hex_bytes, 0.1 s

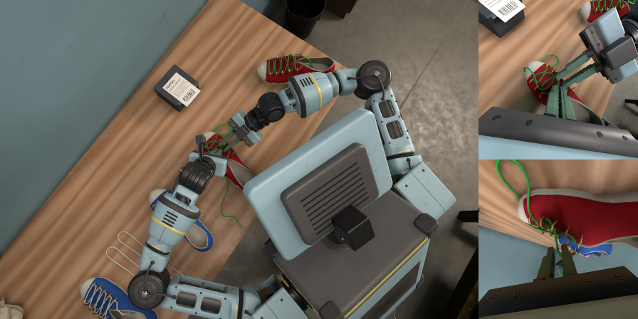R -37 1065 250, -70 56 -45, 66 26 -71, 14. L -59 1038 219, 23 83 50, 96 -13 -24, 3. Base. Camera 1175, 1 98 19, 100 -1 0

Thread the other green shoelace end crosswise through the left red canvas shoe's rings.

8007F68297F47D87F3E07800800800800800800FF1800800800
